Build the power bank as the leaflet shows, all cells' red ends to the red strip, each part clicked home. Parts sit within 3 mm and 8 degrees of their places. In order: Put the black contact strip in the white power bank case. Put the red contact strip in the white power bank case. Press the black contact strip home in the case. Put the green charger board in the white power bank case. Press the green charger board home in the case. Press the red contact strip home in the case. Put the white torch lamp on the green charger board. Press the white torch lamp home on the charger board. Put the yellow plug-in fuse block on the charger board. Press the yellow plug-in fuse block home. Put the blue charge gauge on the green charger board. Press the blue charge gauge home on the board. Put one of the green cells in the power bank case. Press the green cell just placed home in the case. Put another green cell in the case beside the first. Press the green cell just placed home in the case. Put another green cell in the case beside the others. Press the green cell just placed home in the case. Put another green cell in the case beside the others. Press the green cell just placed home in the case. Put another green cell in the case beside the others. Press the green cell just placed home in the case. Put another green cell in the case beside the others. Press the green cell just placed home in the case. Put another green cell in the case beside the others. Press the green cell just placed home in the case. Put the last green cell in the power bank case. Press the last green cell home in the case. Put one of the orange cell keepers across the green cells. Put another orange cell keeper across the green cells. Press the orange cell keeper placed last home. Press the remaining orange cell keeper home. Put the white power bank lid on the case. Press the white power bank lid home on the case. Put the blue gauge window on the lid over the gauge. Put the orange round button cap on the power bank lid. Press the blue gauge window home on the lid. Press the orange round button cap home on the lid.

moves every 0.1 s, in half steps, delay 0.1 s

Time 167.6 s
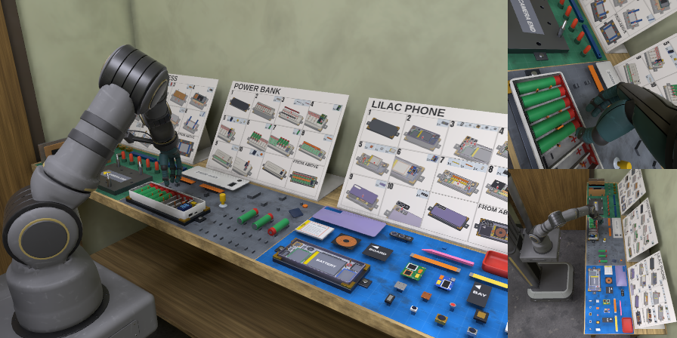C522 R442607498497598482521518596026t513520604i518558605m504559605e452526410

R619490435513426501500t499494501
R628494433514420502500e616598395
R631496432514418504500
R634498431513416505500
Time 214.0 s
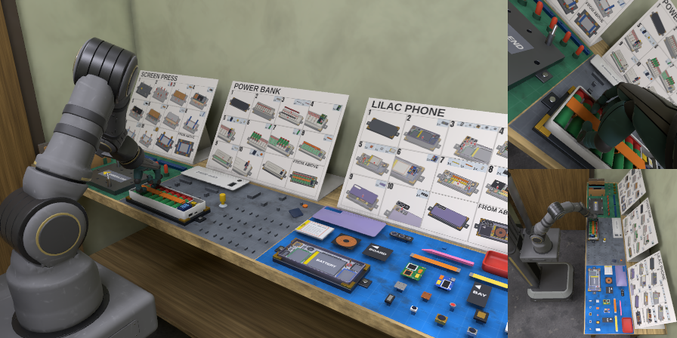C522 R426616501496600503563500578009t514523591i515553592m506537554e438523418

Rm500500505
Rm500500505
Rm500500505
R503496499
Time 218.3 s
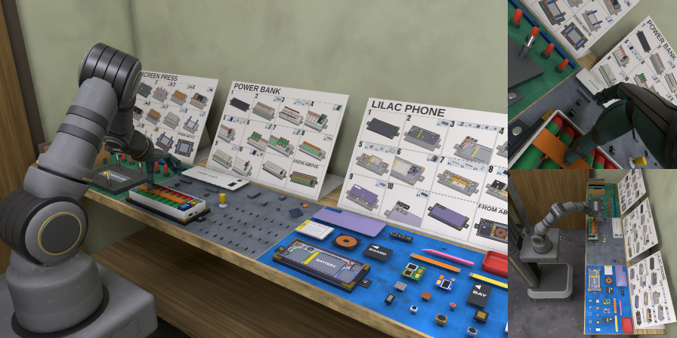C522 R434611511508599512560486578081t512489603i518589604m503589605e439526421

R522476479
R545474465t501501500
R570484447t499499500
R580494439
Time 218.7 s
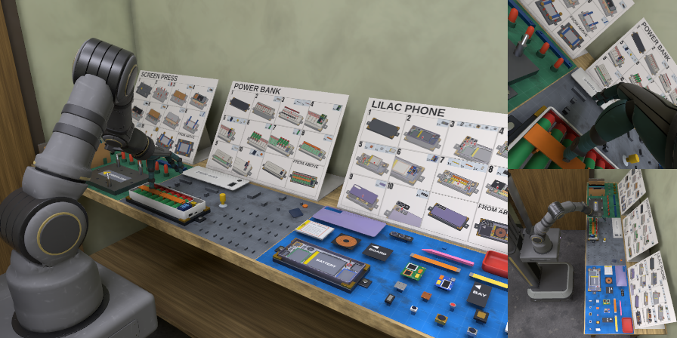C522 R437609508510599513560484578081t514491604i518589604m503589605e438523417

R577500441
R562504452
R538512471
R519518486
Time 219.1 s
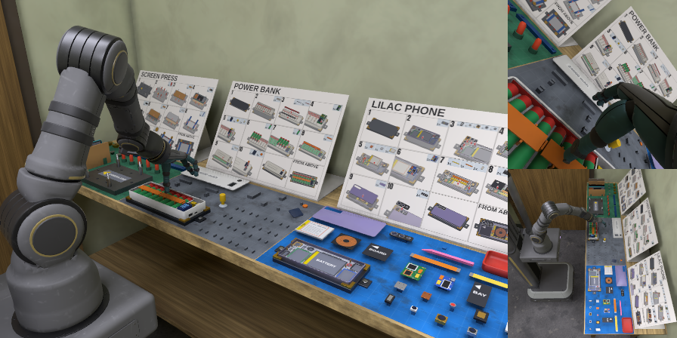C522 R449608498510598514560483578081t513490603i518589604m503589605e437518409

R507524494
R503526499
R501526498
R501532498
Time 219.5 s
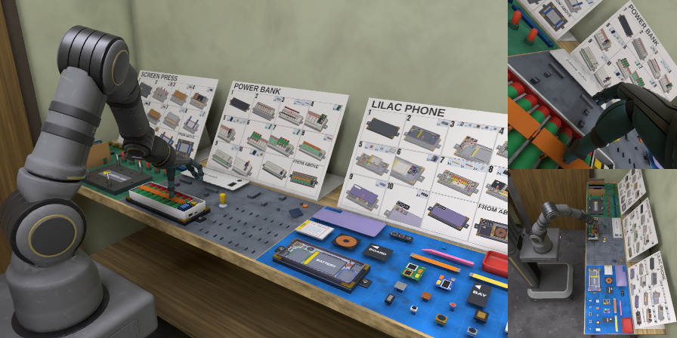C522 R451610497510598514560483578081t513489603i518589604m503589605e438518409

R501532498
hold
R499530497
hold
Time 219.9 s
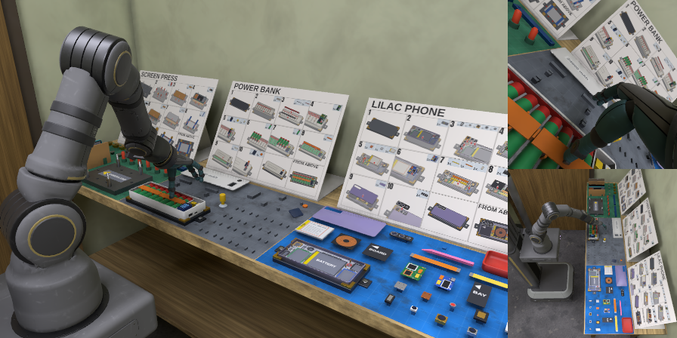C522 R451611497508599512560485578081t513489603i518589604m503589605e439518409

hold
hold
R501514494
R501500494
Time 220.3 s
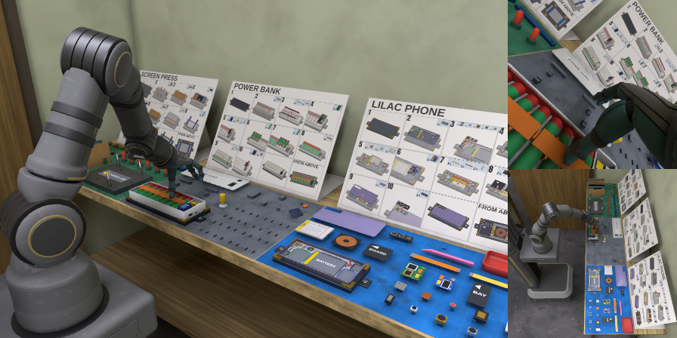C522 R451611497508599512559485579081t512488603i518589604m503589605e439519409

R500486496t500502500
R501474498
R502474501t500499500
hold
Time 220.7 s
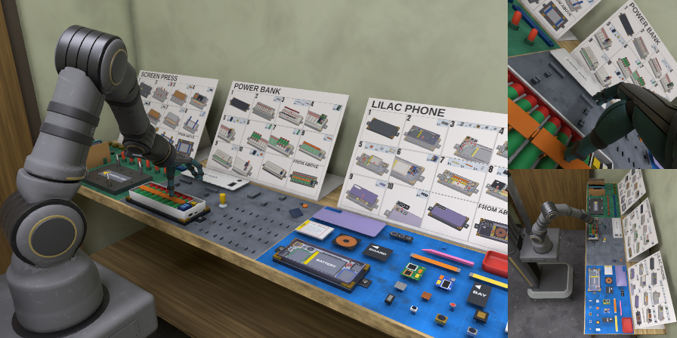C522 R451609497510599513560484578081t513491603i518589604m503589605e437518408

Rt500499500
hold
R500498500
hold
hold
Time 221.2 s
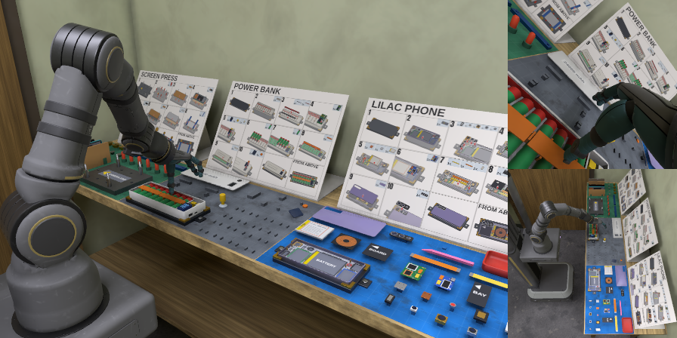C522 R451608497511598514560483578081t513490603i518589604m503589605e436517407

R500510500
R502518501
R503524499
R503524499
